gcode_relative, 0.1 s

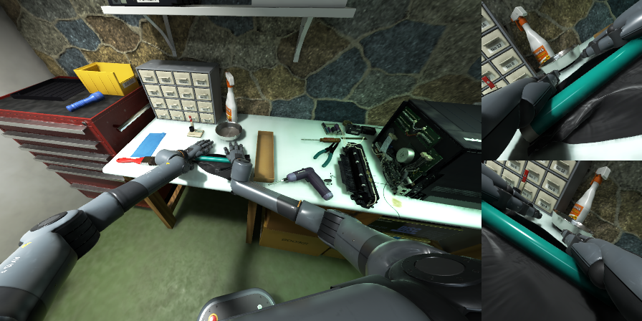R 686 -85 763, 37 10 -92, 91 -21 35, 28, tips 58 103 74, 33 143 97, 6 153 101, -22 144 97. L 739 54 764, 21 -31 -93, -80 49 -35, 27, tips 54 -105 74, 33 -144 96, 6 -153 101, -22 -144 97. Base. Head -11 46. Camera 128 -16 1356, 69 -14 -71, -20 -98 0

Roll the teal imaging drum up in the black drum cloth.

T1 G91 G1 X0.0 Y0.0 Z0.0 A0.0 B0.0 C0.0 S28.2
T2 G91 G1 X0.0 Y0.0 Z0.0 A0.0 B0.0 C0.0 S27.6
